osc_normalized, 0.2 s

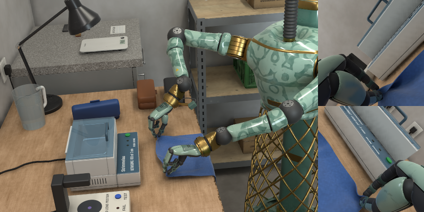R 432 -290 28, 16 -1 -99, 90 -42 15, 0, tips 13 33 103, 14 46 104, 6 37 55. L 576 -120 30, 50 -28 -82, -67 48 -57, 0, tips 13 -33 104, 14 -46 105, 6 -37 55. Camera 1432 664 867, -65 -60 -47, -66 75 -6

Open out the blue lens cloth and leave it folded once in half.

[0.034, -0.034, -0.003, -0.020, -0.055, -0.030, 0.99, 0.000, 0.000, 0.000, 0.000, 0.000, 0.000, 0.000, 0.000, 0.000, 0.038, -0.036, -0.015, -0.025, -0.049, 0.017, 1.00, 0.000, 0.000, 0.000, 0.000, 0.000, 0.000, 0.000, 0.000, 0.000]
